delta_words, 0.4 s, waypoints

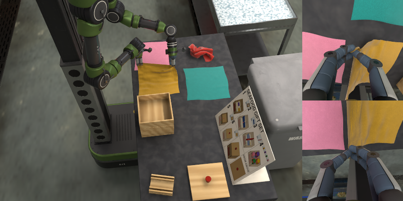R -170 1455 1323, 0 100 1, 9 1 -100, 0, tips 0 -9 145, 12 0 146, -12 1 147. L 38 1497 1341, 0 100 0, 9 0 -100, 0, tips 0 5 146, 12 -3 146, -12 -6 147. Base. Camera 1566, -5 81 58, 100 7 0

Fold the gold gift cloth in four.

R right 2 down 2 near 40 tipaway 0t500522488i500485491m500483491 L right 5 down 1 near 40 tipaway 0 open 1t500485492i500509496m500513494 B500500500
